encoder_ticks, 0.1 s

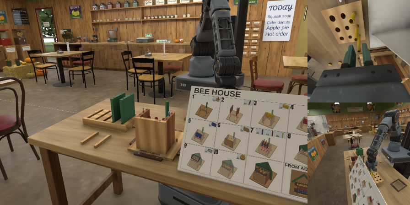R joints -38 41 102 0 37 -66, 426 284 139, 0 0 -100, 97 23 0, 20. Torso joints 578. Base. Camera 1210 562 468, -74 -59 -33, -62 78 -3
1619,2514,3209,2050,2469,1301,20,578,0,0,2048

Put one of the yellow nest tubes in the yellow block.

1619,2531,3209,2050,2452,1301,20,578,0,0,2048
